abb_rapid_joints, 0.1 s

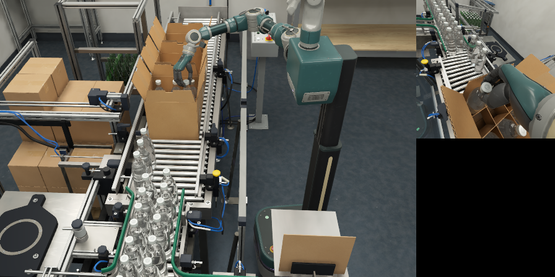R joints 72 73 -80 88 118 -54 -24, 536 -299 331, -17 29 -94, 84 54 1, 17, tips 15 33 123, 22 64 126, 3 65 125, -13 60 122, -28 62 109. Torso joints 832. Base. Camera 522 1422 1436, -3 -76 -65, -100 7 -3
MoveAbsJ [72.5,72.8,-80.3,88.3,118.2,-53.6,-24.2], vmax, fine, tool0;
g_MoveTo 16.6;
Set_thumb [14.5,32.7,123.3];
Set_index [21.7,63.8,125.6];
Set_middle [3.2,64.8,124.5];
Set_ring [-12.8,60.2,121.8];
Set_little [-28.0,62.2,109.2];
Set_torso [832.3];
Set_base [0.0,0.0,0.0];

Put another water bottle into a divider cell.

MoveAbsJ [69.4,71.2,-80.7,86.2,118.2,-51.5,-26.3], vmax, fine, tool0;
g_MoveTo 1.5;
Set_thumb [18.2,58.3,112.8];
Set_index [20.4,46.4,119.4];
Set_middle [4.0,55.7,120.6];
Set_ring [-12.8,60.2,121.9];
